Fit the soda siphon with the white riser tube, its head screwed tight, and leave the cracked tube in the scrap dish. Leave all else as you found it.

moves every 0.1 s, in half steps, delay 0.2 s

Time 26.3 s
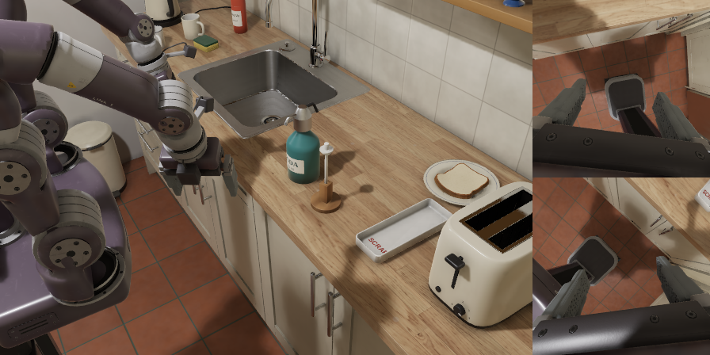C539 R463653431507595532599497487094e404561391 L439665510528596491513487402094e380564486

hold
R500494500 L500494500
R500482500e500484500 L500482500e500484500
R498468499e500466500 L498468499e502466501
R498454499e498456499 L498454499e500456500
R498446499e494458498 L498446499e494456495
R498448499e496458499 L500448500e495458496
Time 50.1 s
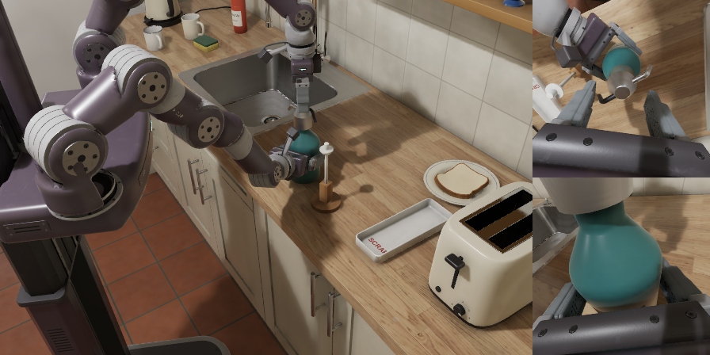C539 R514709534546534582587500451091e456633459 L512671529500600500511500599068e459568521

L497538498501580498500
L497516498501542498500
hold
hold
L498498499
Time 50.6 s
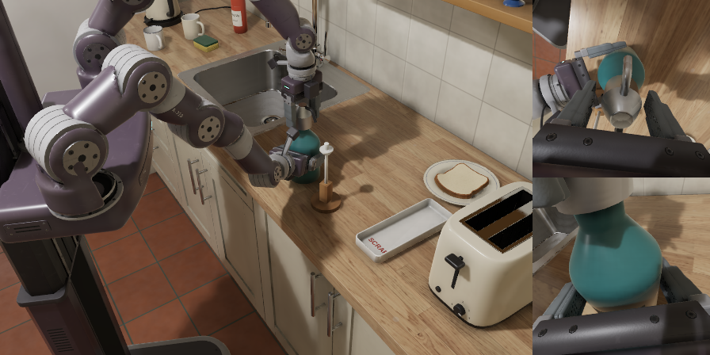C539 R514709534546535582587500451091e456633459 L512684529500600500580500560068e464575522

L498498499500500500500
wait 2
L500498497501500498488
L500500497501500498460
L498500499500500500460
L498498499500500500490
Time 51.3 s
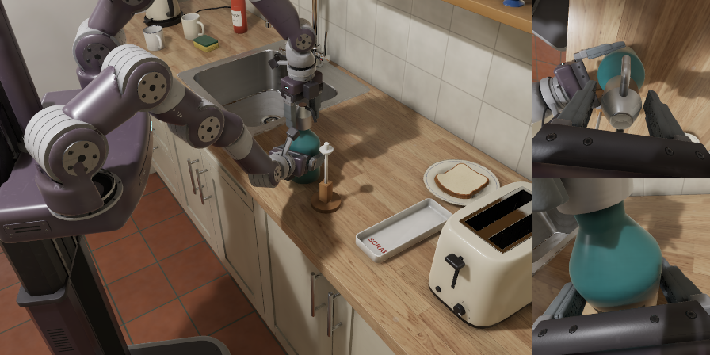C539 R514709534546534582587500451091e456633459 L512684529501600500581499559056e464575522

L498500499500500500490
L498498499500492500490
L498498499500450500500
L498498499500406500500
L498496499498384499500
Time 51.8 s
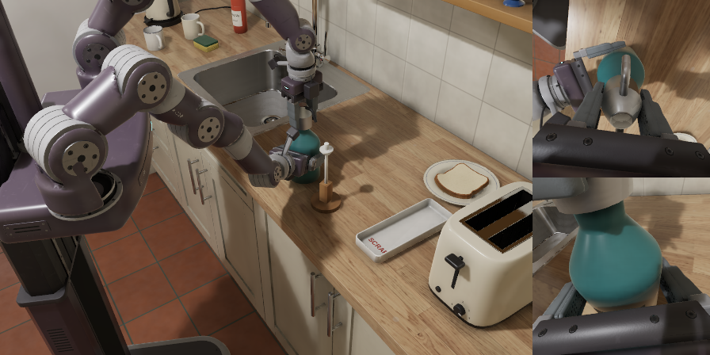C539 R514709534546534582587500451091e456633459 L512684529501600501577499564048e464575522

L498496499498380499500
L498496499498378499500
L498494496498378499500
L498494496498380499500
L498494496498380499500
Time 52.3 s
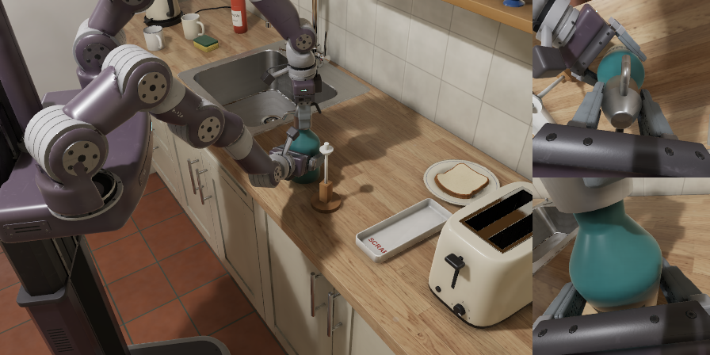C539 R514709534546534582587500451091e456633459 L512684529500600501483499598048e464575522

L500494497497378498500
L500494497500378497500
L500494497500378497500
L500494497500380497500
L500494497500380497500
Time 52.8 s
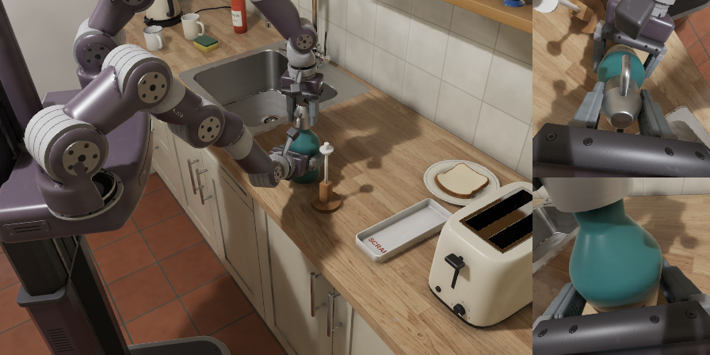C539 R514709534546534582587500451091e456633459 L512684530500600501404499529048e464575522

L500494497500378497500
L500494497501378496500
L500494497501378496500
L500494497500380497500
L500494497500388497520
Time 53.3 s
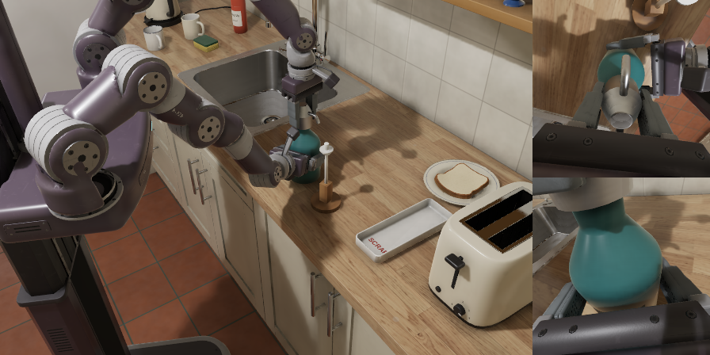C539 R514709534546534582587500451091e456633459 L512684529500600500431500428048e464575522

L500494497501428498500
L500494497501472498500
hold
L497494498501504498500
L497470498500522500500
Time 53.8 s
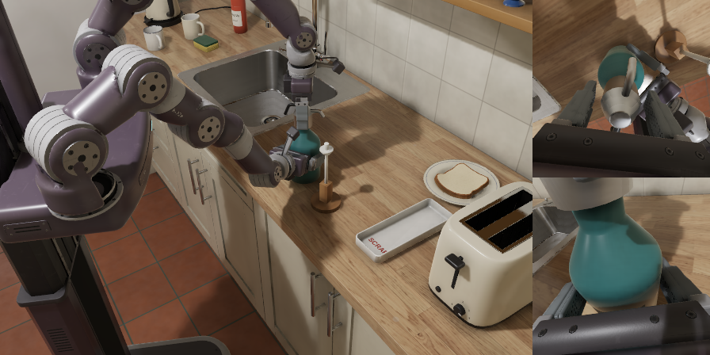C539 R514709534546535582587500451091e456633459 L512683529501600500489500401068e464575522

L497442498500546500500
L496430499500572500500
L497436498502592501500
L497462498502606501500
L497486498502610501500
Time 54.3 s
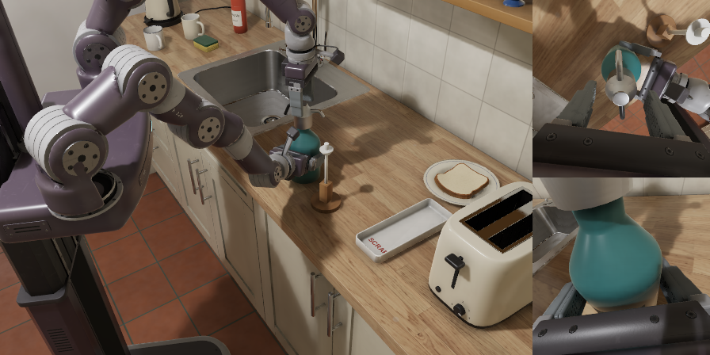C539 R514709534546534582587500451091e456633459 L512672529501600500452501412068e460569521

L497498498502612501500
L497498498500612500500
L497498498500612500500
L497498498502612501500
L500498497502612501500
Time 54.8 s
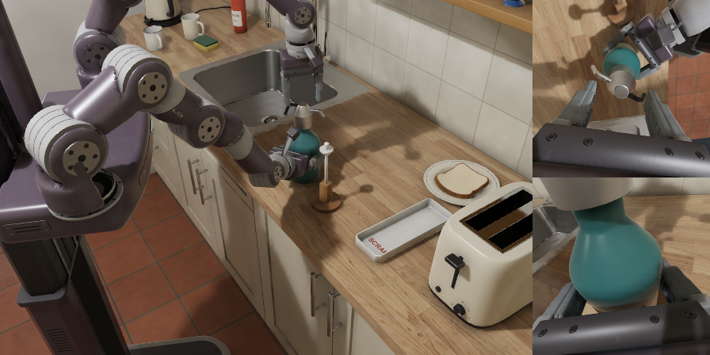C539 R514709534546534582587500451091e456633459 L512669529501600500400501494068e458566521

L498498499500614500500
L498498499500612500500
L497498498502612501500
L497498498502612501500
L497498498500612500500
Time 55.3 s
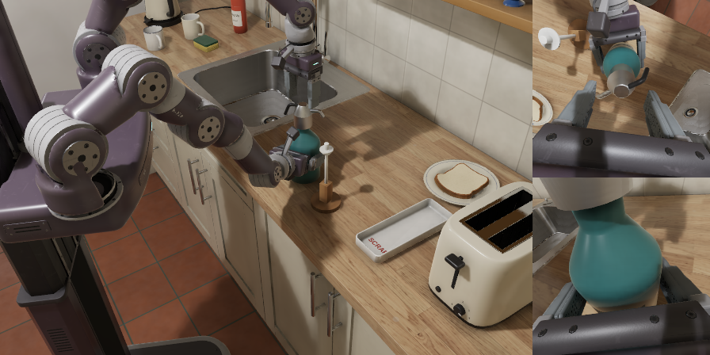C539 R514709534546534582587500451091e456633459 L512669529501600500443500582068e458566521

L498498499500612500500
L498498499501612498500
L498498496501614498500
L498498496502612501500
L497496498502612501500
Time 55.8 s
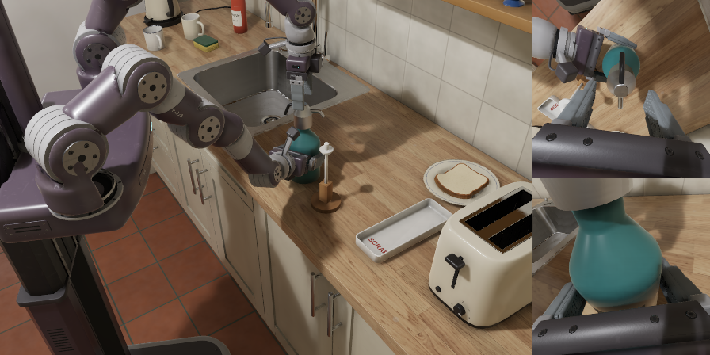C539 R514709534546534582587500451091e456633459 L512669530501600500541499591068e458566521

L498498499501612498500
L497498498501612498500
L497498498502612501500
L497496498502614501500
L500498497500614500500
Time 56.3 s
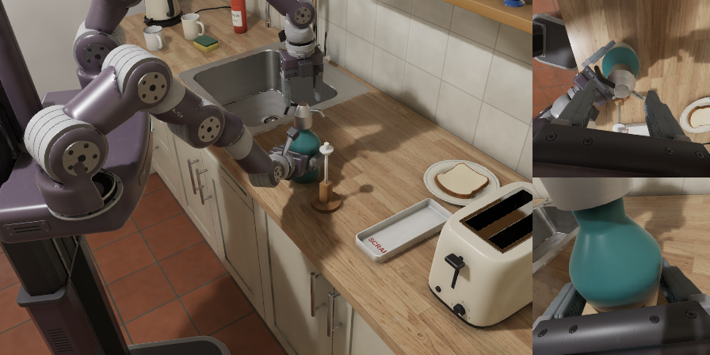C539 R514709534546534582587500451091e456633459 L512669529501600500599499513068e458566521

L498498499501612498500
L498502499501606498500
L497526498500582500500
L497554498500552500500
L498566499500534500500
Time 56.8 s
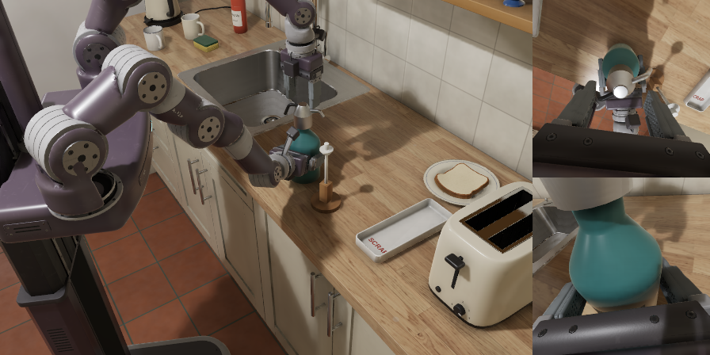C539 R514709534546534582587500451091e456633459 L512669529501600500565500424068e458567521

L500558497501526498500
L498538496501516498500
L497516498501508498500
L497504498500504500500
hold
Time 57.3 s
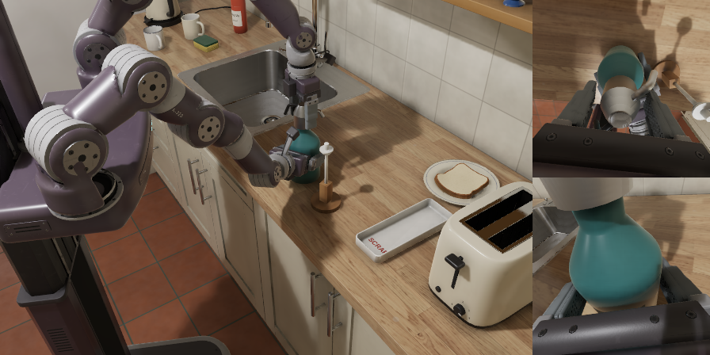C539 R514709534546535582587500451091e456633459 L512683529501600500543500410068e463575522

hold
hold
L498496499501500498488
L498496499500500500460
L497496498500500500460
L497498498500500500460
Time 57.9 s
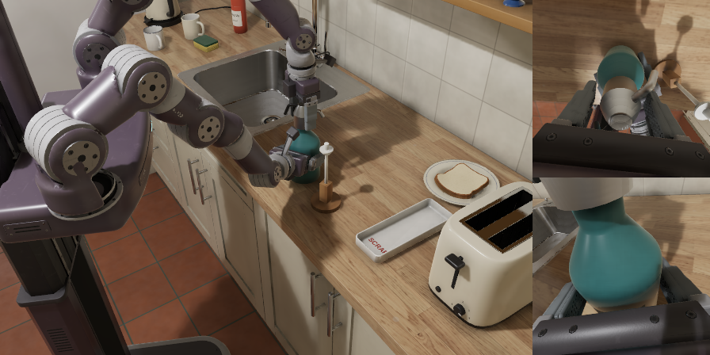C539 R514709534546535582587500451091e456633459 L512684529501600500542500409068e464575522

L498498499500500500490
L498496499500492500490
L498496499500452500490
L498496499500410500500
L497494498500390500500
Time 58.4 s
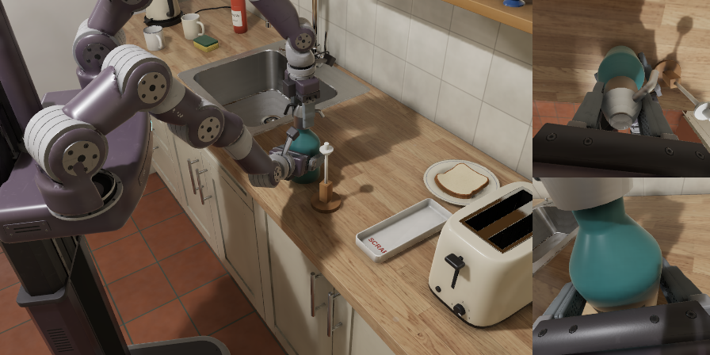C539 R514709534546534582587500451091e456633459 L512684529501600500544500410047e464575522

L498494496500386500500
L498494496498384499500
L500492497498384499500
L500492497498384499500
L500492497498384499500
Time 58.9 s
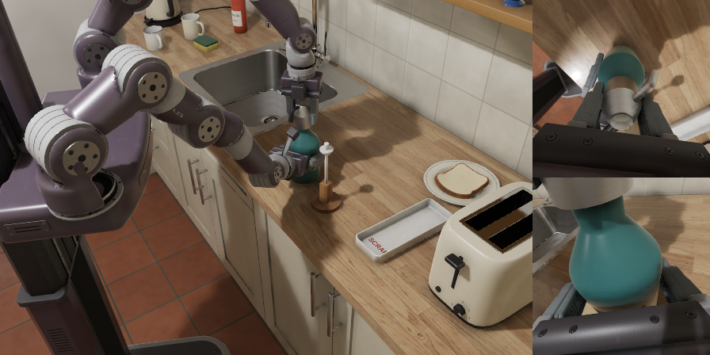C539 R514709534546534582587500451091e456633459 L512683529501600501598500482047e463575522

L498492496498384499500
L498492496500382497500
L498492496500382497500
L500492497500384497500
L500492497500384497500
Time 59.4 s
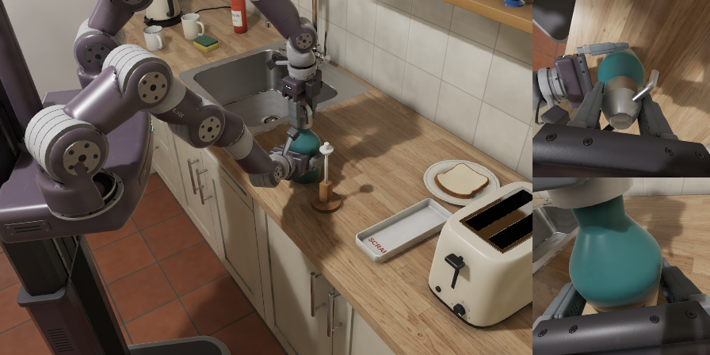C539 R514709534546534582587500451091e456633459 L512683530500600501564499577047e464575522

L500492497500384497500
L500492497500384497500
L498492499500384497500
L498492499500384497500
L498492499500384497500
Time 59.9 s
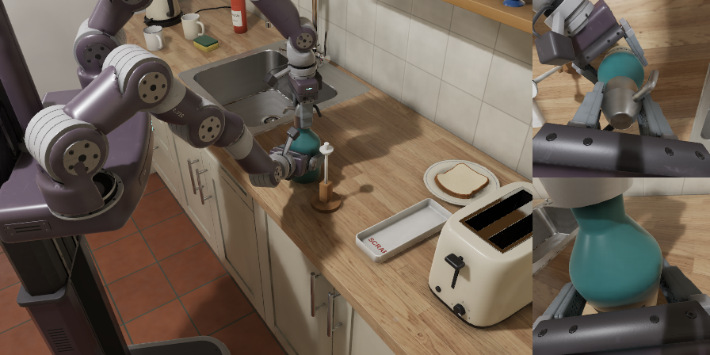C539 R514709534546534582587500451091e456633459 L512683529500600501465499594047e464575522

L500492497501384498500
L500492497501392498500
L497490498501432498500
L495490496501474498500
L497492498
